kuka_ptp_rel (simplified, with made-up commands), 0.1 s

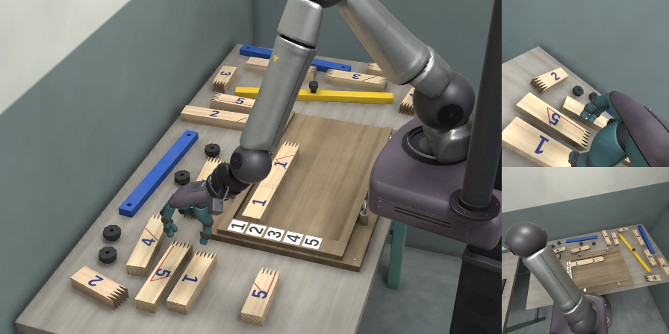R joints -32 43 19 112 -111 36 135, 452 327 107, 10 2 -99, 98 16 10, 53, tips 15 13 124, 24 80 126, 6 80 125, -10 40 65, -21 39 59. Torso joints 787. Base. Camera -267 1314 1148, 40 -70 -59, -87 -49 -2

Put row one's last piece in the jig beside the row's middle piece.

PTP_REL {A1 -0.61, A2 2.79, A3 -0.07, A4 -0.78, A5 -2.21, A6 1.25, A7 2.48}
GRIP(52.8)
